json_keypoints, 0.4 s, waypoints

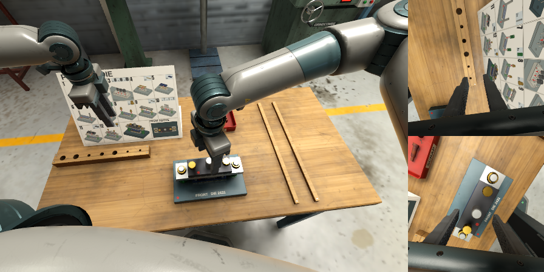R 383 56 177, 0 0 -100, -80 -60 0, 76. L 449 401 208, 0 0 -100, 95 31 0, 34. Base. Head 12 56. Camera 125 17 691, 55 11 -83, 20 -98 0
{"right": {"points": [382.9, 55.2, 296.5, 421.4, 84.4, 176.7, 344.5, 27.0, 176.4]}, "left": {"points": [448.2, 401.2, 327.8, 474.0, 409.3, 207.8, 423.1, 392.6, 207.7]}, "base": [0.0, 0.0, 0.000], "head": [0.201, 0.977]}

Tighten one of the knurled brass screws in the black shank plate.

{"right": {"points": [368.2, 103.9, 300.6, 382.6, 127.9, 180.6, 353.2, 80.3, 180.6]}, "left": {"points": [448.7, 401.7, 327.7, 474.5, 410.0, 207.8, 423.6, 393.2, 207.6]}, "base": [-0.1, 0.0, 0.000]}
